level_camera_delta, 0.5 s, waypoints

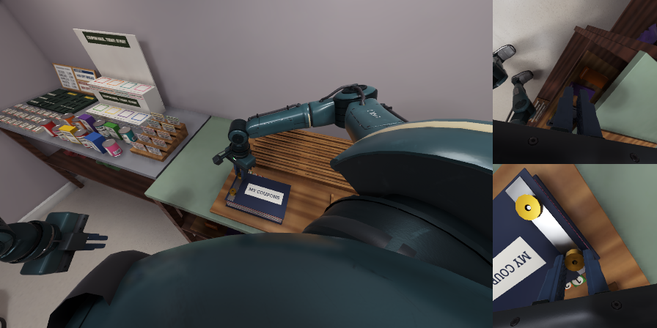R -23 527 408, 0 100 0, -72 0 69, 24. L -378 457 133, 9 96 27, 0 -27 96, 7. Base. Head -35 49. Camera 610, 0 75 66, 100 0 0

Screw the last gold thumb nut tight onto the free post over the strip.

R500501501500628499494 L500500500500500500501 B500500500
